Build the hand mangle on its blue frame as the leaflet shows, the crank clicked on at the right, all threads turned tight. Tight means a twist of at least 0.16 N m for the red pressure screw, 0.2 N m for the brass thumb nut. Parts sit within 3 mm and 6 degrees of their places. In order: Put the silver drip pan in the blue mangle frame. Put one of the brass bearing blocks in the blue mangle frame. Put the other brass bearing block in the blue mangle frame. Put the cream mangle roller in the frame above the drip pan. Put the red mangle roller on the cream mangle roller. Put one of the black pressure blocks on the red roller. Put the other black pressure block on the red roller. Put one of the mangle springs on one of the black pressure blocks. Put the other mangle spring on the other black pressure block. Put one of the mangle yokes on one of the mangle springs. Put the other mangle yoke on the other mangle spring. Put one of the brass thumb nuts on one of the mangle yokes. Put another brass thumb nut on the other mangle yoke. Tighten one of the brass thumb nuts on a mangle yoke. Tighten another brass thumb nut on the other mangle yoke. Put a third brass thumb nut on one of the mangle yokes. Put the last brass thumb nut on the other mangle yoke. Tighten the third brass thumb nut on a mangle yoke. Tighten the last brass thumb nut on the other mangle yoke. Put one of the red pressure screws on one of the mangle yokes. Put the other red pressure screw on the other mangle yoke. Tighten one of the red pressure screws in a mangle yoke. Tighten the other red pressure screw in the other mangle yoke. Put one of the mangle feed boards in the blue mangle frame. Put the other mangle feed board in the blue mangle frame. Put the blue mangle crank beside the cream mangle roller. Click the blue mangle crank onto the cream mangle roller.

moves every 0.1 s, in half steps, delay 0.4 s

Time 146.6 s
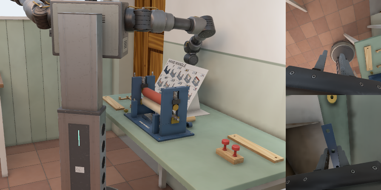C515 R577624739501600500587499549023e587519689 L366568758500600500600500491035e312481736

R463494570
R463494572500502500500
R465498571
R465498571
R463498572
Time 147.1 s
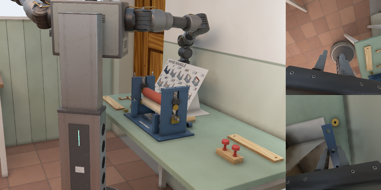C515 R568620757500600500589500545023e578518704 L366568758500600500600500491035e312481737

R464494569
R464488569
R464478567
R460462562
R458442557
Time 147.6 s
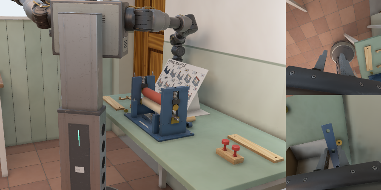C515 R559620774500600500589500545023e564520720 L367568758500600500600500491035e312481737

R450416540502502499500
R442396522500504500500
R437386500500504500500
R430390482500506500500e505414490
R423400465500508500500e507406483
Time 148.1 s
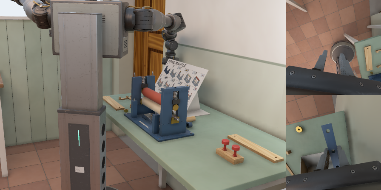C515 R546605790500600501590500544023e549515731 L366568758500600500600500491035e312481737

R414410451498508501500e504412480
R408424441499510503500e500424481
R401436434499512503500e495438485
R406452435498512501500e486444490
R419466441498510501500e483454493
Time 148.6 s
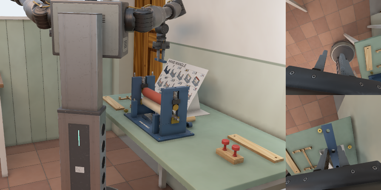C515 R526579783501600501593499538023e550494729 L366568758500600500600500491035e312481737

R441478459
R464488474499504503500
R485496486
hold
hold
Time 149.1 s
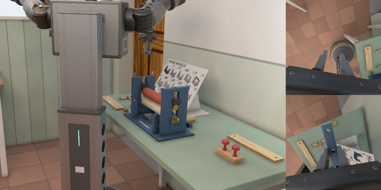C515 R506569769501600501595499530023e547481726 L366568758500600500600500491035e312481737

hold
hold
B500500495
B501500486
B503500474
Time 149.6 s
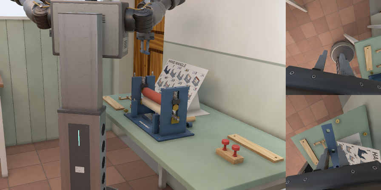C515 R505569768500600500596500529023e547481726 L366568758500600500600500491035e312481737

B504500464
L505500502 B504500454
R504498499 L504500501 B504500446
B505500439
L501498497 B506500431
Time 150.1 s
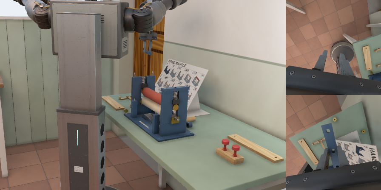C515 R514569764500600500597500523023e552481719 L374568763500600500599500484035e319481745

R501498497 B507500426
R504498499500502500500 B507499422
B507499420
B508499418
B508499419
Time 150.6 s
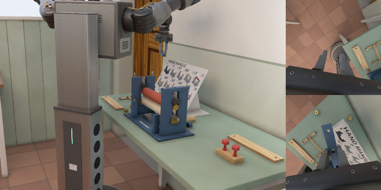C515 R544569742500600501600500497023e568481692 L409568778500600500591500459035e347481772

B507499420
R497498499 B507499424
B507500428
B506500434
B505500441
